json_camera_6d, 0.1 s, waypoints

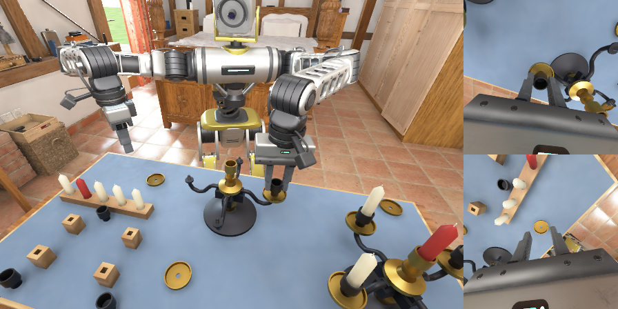R -285 -28 583, -1 81 59, -58 -48 65, 38. L 101 68 491, -1 81 59, -100 -4 3, 27. Base. Camera 488, 1 -81 -59
{"right": {"position": [-0.285, -0.028, 0.583], "rotation": [-0.811, 0.336, -0.478, -0.584, -0.482, 0.653], "gripper": 0.038}, "left": {"position": [0.101, 0.068, 0.491], "rotation": [-0.046, 0.586, -0.809, -0.999, -0.038, 0.030], "gripper": 0.027}, "base": [0.000, 0.000, 0.000]}

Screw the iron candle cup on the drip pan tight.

{"right": {"position": [-0.285, -0.028, 0.584], "rotation": [-0.812, 0.336, -0.478, -0.584, -0.483, 0.653], "gripper": 0.038}, "left": {"position": [0.102, 0.067, 0.491], "rotation": [-0.153, 0.581, -0.799, -0.988, -0.094, 0.121], "gripper": 0.000}, "base": [0.000, 0.000, 0.000]}
